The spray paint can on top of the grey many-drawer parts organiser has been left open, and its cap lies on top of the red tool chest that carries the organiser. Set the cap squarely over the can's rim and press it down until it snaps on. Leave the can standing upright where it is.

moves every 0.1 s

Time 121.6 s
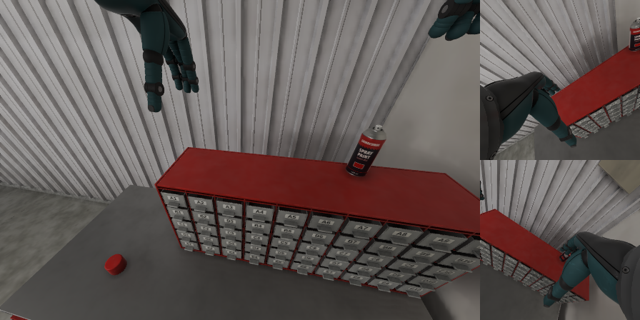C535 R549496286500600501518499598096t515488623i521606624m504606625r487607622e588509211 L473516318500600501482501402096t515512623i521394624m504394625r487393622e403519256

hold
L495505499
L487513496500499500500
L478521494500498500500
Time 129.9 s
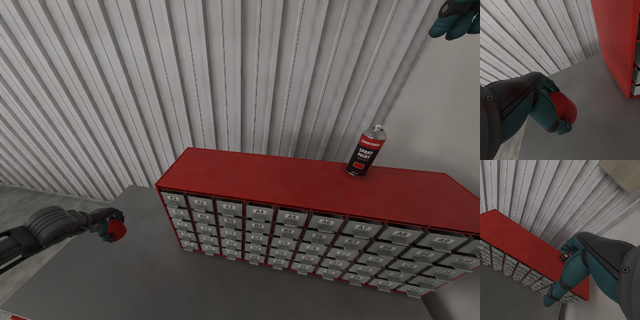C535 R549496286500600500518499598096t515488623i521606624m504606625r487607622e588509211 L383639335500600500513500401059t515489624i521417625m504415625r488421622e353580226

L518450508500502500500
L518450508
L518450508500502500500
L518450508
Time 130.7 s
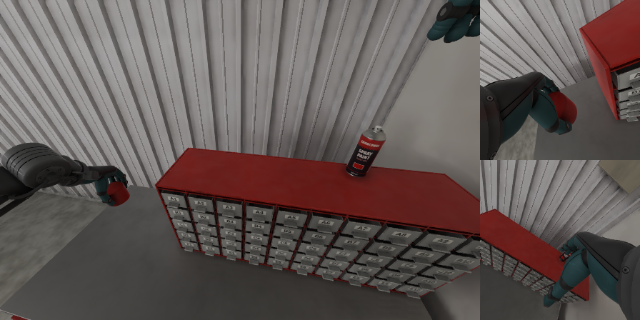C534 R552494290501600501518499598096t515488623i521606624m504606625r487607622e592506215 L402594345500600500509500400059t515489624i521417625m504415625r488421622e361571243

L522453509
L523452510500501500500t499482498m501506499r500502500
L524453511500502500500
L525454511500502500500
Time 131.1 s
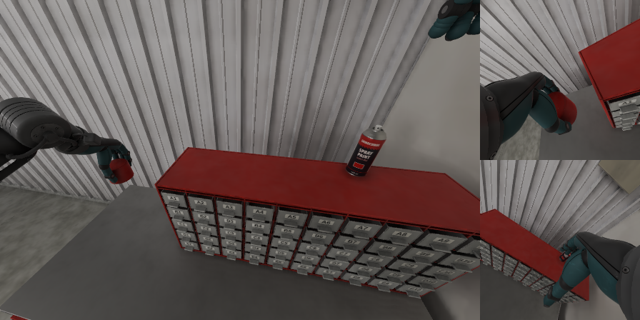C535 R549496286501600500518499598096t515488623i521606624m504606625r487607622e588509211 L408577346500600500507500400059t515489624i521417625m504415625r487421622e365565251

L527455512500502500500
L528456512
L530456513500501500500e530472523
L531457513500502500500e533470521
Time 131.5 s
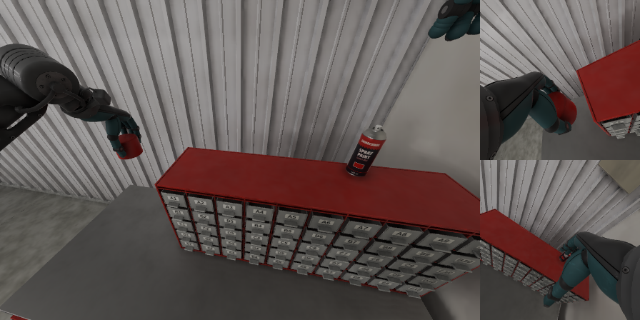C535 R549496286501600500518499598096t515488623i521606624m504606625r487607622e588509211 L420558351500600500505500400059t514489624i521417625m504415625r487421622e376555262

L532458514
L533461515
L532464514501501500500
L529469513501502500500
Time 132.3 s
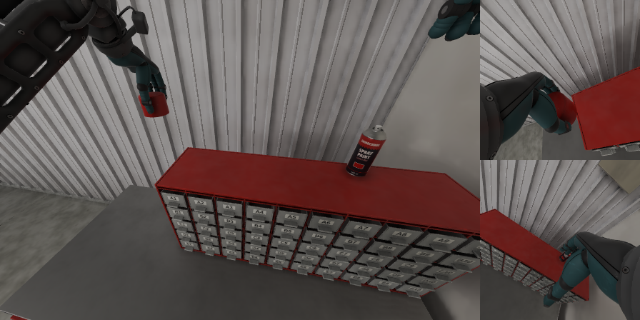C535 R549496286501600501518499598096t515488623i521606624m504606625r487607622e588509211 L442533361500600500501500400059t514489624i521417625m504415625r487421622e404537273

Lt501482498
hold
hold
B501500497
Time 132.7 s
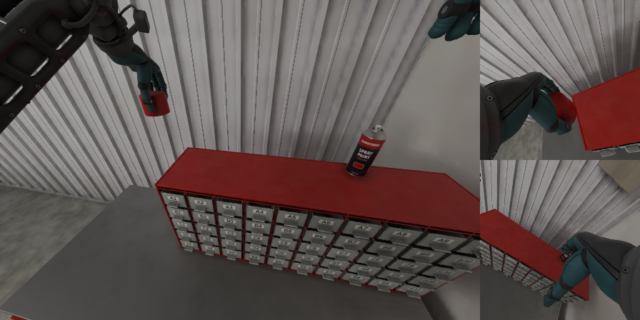C535 R549496286500600500518499598096t515488623i521606624m504606625r487607622e588509211 L442533361500600500502500400059t515489624i521417625m504415625r487421622e405537273

B503500490
B505500479
B508500468
B511500457
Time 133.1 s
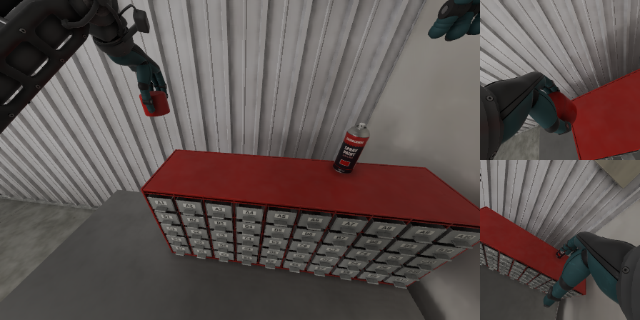C535 R552494287500600500519499598096t515488623i521606624m504606625r487607622e590507213 L445531363500600500501500400059t515489624i521417625m504415625r487421622e406535273

B514501448
B516502440
B518502433
B519503427
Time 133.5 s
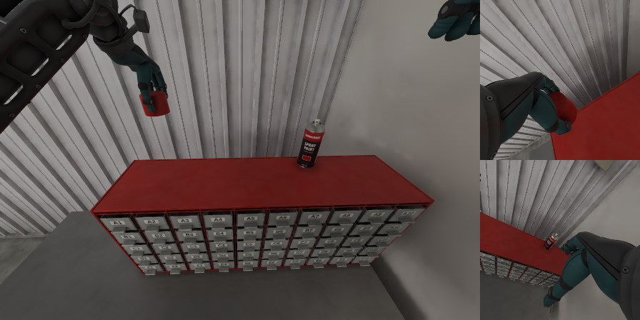C535 R556492284500600501521499598096t515488623i521606624m504606625r487607622e592505209 L451529362500600500499500400059t515489624i521417625m504415625r487421622e408533272

Lt502482498r500503499 B520505423
B521506420
B522507418
B521509417
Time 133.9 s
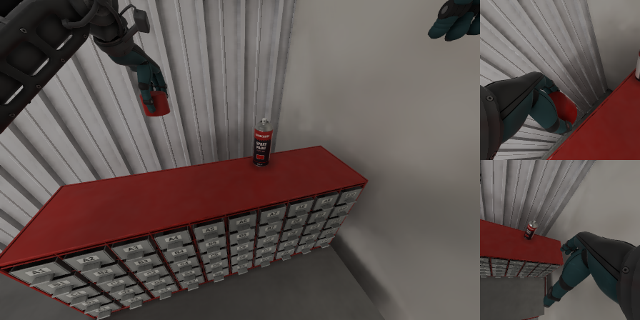C536 R551495287500600501521499598096t515488623i521606624m504606625r487607622e588508212 L447532365500600500498500400059t516490624i521417625m504415625r487422621e404537274

B520510419
B519511422
B517511426
B515511431
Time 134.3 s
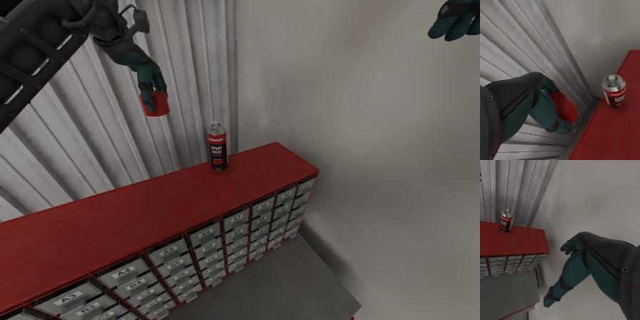C535 R551495287500600501521499598096t515488623i521606624m504606625r487607622e588508212 L446532364500600500499500400059t516490624i521417625m504415625r487422621e405537275

L501501500500501500500 B513510438
B510510446
L500500500 B508508455
Lt499482498 B506506465
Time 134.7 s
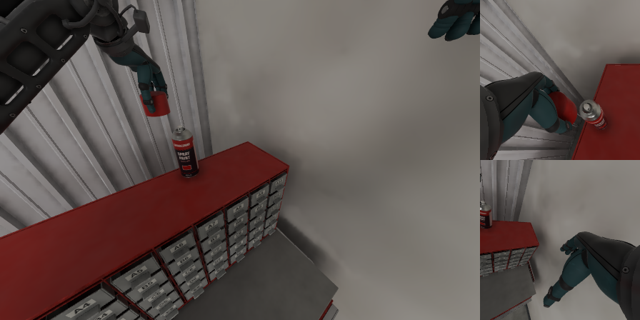C536 R553494286500600501519499598096t515488623i521606624m504606625r487607622e592507211 L447531362500600500500500400059t516490624i521417625m504415625r487422621e408535273

B504505475
B502503486
hold
hold
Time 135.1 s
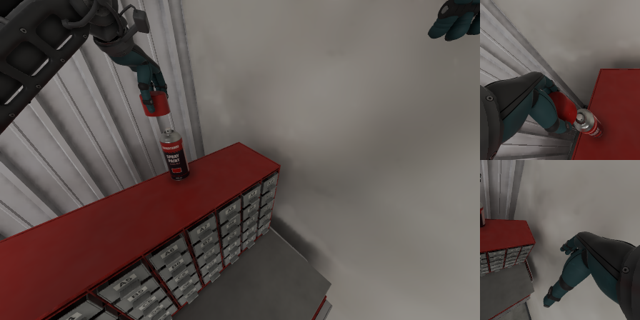C535 R550495286500600501518499598096t515488623i521606624m504606625r487607622e590508211 L443532361500600500501500400059t515490624i521417625m504415625r487422621e406537273

hold
hold
L504506499
L509513497
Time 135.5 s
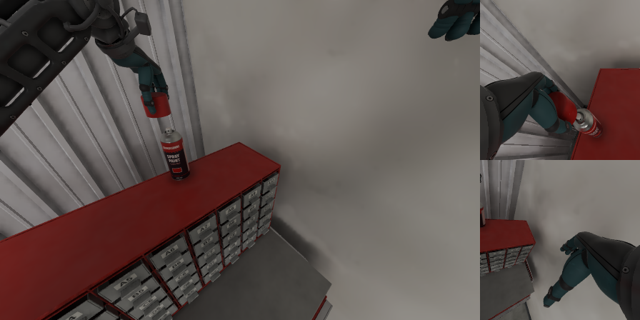C536 R550495286500600501518499598096t515488623i521606624m504606625r487607622e590508211 L444534360500600500501500400059t515490624i521417625m504415625r487422621e406537273

L512522497
L511527497499500499500
L507528497
L503525499
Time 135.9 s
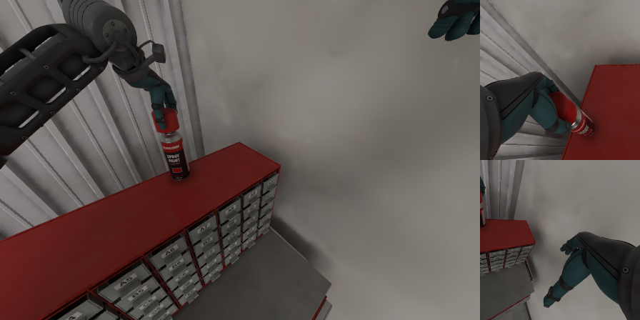C536 R550495286500600500518499598096t515488623i521606624m504606625r487607622e590508211 L448544359501600500501500400059t515490624i521417625m504415625r487422621e401542273

L501519500
L500513500
hold
hold
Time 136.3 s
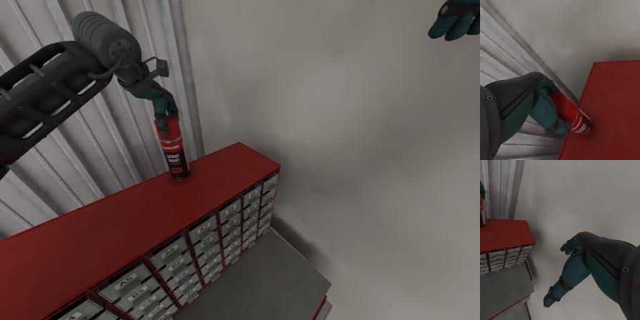C536 R550495286500600500518499598096t515488623i521606624m504606625r487607622e590508211 L448549359501600499501499400059t515490624i521417625m504415625r487422621e398545273

L500500500
hold
Lt500478497i500513499m500507499r501502500
L500502500t501466493i500520498m500511499r501504500
L500505500t502464491i499521497m500512498
L500506500t502462491i499522497m500513498
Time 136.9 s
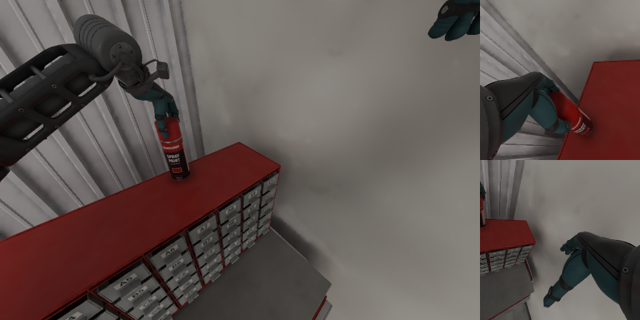C536 R550495286500600500518499598096t515488623i521606624m504606625r487607622e590508211 L448550359501600499501499400058t515489624i521417625m504416625r488422622e397545273

L500506500r500505499
L500506500m501513498
L500508500
L500511500
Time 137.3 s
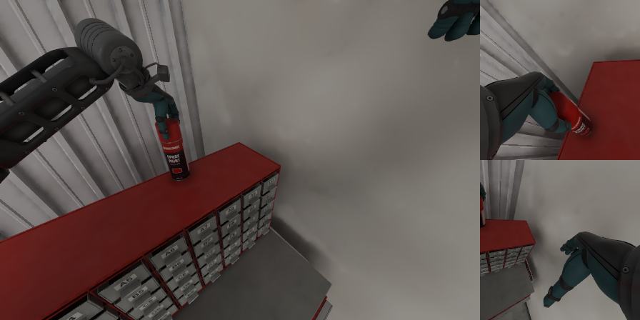C535 R550495286500600501518499598096t515488623i521606624m504606625r487607622e590508211 L448551359501600500501500400057t515489624i521418625m504416625r487422621e396546273

L500513500
L499514500
L500501500
hold
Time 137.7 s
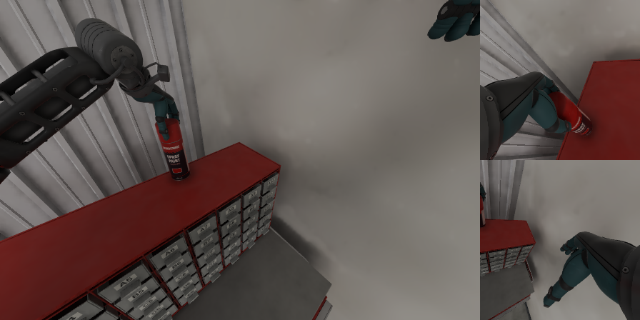C535 R550496286500600500518499598096t515488623i521606624m504606625r487607622e590508211 L448551359501600499501499400057t515489624i521418625m504416625r487422621e397546273

L500502500500500500500
hold
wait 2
L500500500
L500498500
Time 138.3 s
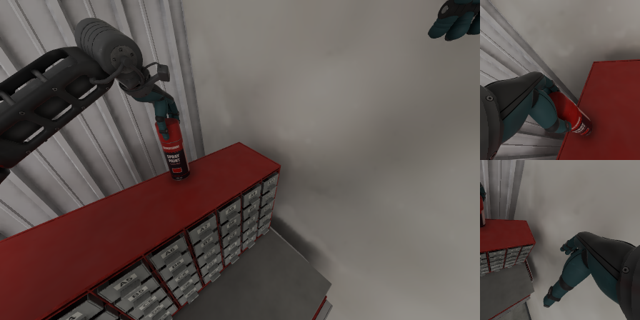C535 R550495286500600501518499598096t515488623i521606624m504606625r487607622e590508211 L448551359501600500501500400057t515489624i521418625m504416625r487422621e397546273

hold
L500498500500500501500
hold
L500498500500500500500
hold
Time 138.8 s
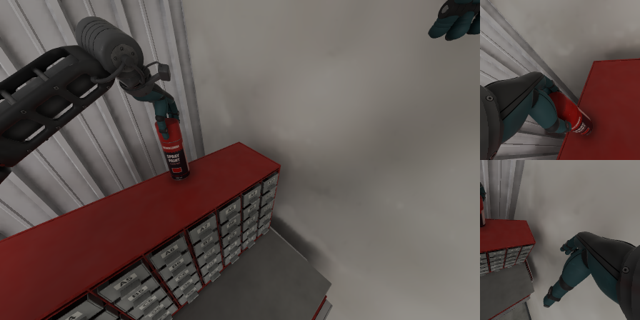C536 R550495286500600500518499598096t515488623i521606624m504606625r487607622e590508211 L448550359500600499501499400058t515489624i521418625m504416625r487422621e397546273

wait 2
L500500500t501480498i499511499m500506499r500502500
L500501500t499500500i500501500m500501500r500501500
Lt500502500i500498500m500498500r500498500
L500501501t500503500i500496500m500496500r500495500
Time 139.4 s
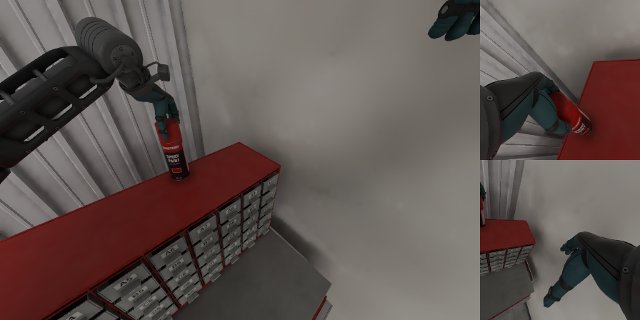C536 R550495286501600500518499598096t515488623i521606624m504606625r487607622e590508211 L448550359501600500501500400062t514492625i521416625m504414625r487421621e397546273

Lt501510499i500489500m500489500r500490500
L500501500t501517499i500485500m500484500r500483500
Lt500512500i500490500m500491500r500486500
Lt500504500m500498500r500491500
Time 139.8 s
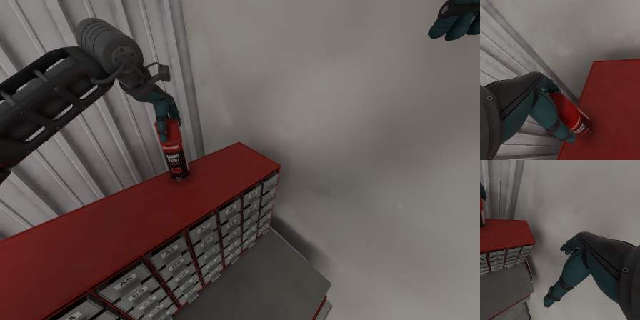C536 R550495286500600500518499598096t515488623i521606624m504606625r487607622e590508211 L448551359501600500501500400091t515507624i521402626m504401626r487404622e397546273

hold
Lt500497500
hold
L500498500t500502500i500497500m500497500r500497500
L500490500
L500479500t500505500i500496500m500494500r500494500
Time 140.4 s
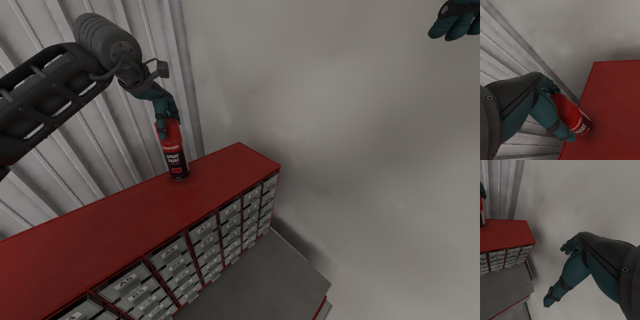C536 R550495286500600500518499598096t515488623i521606624m504606625r487607622e590508211 L448548359501600499501499400092t515506624i521399626m504400626r487400622e398545273

L500467499t500505499i500496499m500494500r500494500
L500461494t500505499i500495499m500495500r500494500
L501465478
L500475462
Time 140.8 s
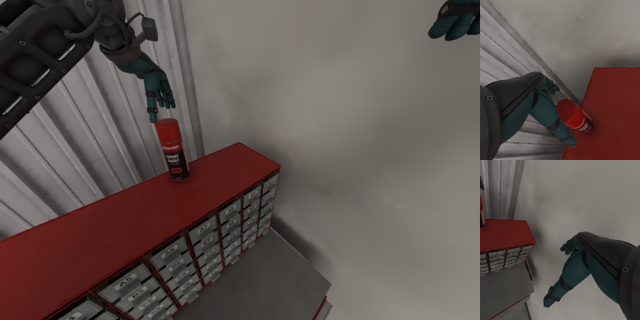C535 R550495286501600501518499598096t515488623i521606624m504606625r487607622e590508211 L448534353501600500501500400096t515512623i521395625m504394626r487393622e402539272

L499486453
L500494452
L500498458
L500499467
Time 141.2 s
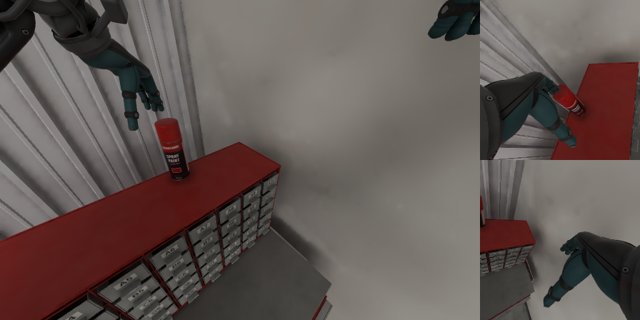C536 R550495286500600500518499598096t515488623i521606624m504606625r487607622e590508211 L448531335501600500501500400096t515512623i521396625m504394626r487393622e393539266

L500499481
L500500493
hold
hold
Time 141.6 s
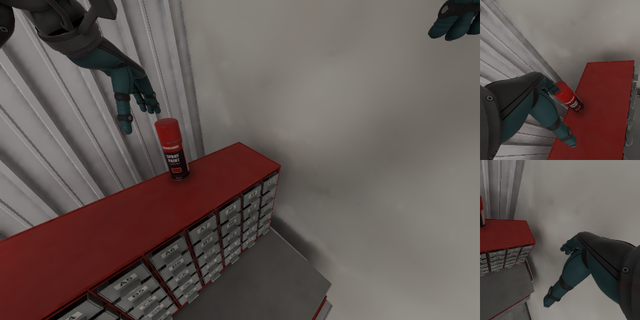C536 R550495286500600500518499598096t515488623i521606624m504606625r487607622e590508211 L448531332501600500501500400096t515512623i521396625m504394626r487393622e391539265

hold
hold
hold
hold
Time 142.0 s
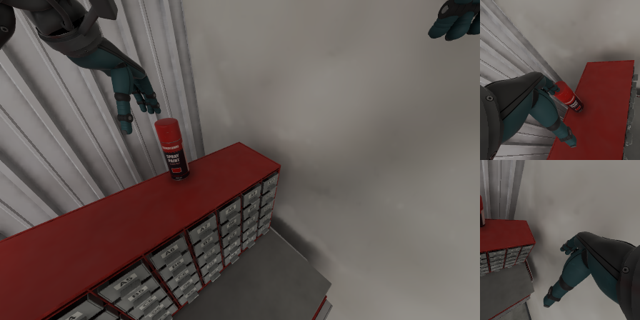C536 R550495286500600500518499598096t515488623i521606624m504606625r487607622e590508211 L448531332501600500501500400096t515512623i521396625m504394626r487393622e391539265

hold
